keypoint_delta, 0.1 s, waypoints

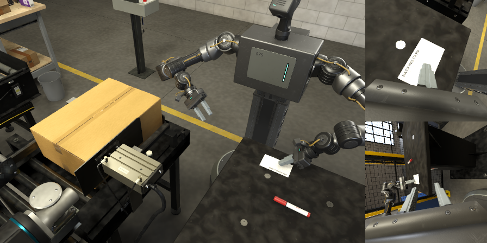R 111 831 980, 52 48 -71, -53 83 16, 43. L 434 922 766, -61 77 18, 28 0 96, 0. Camera 1888, 0 66 75, 100 0 0

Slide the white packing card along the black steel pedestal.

R513526493502480495521489501 L471503529502500505499501496
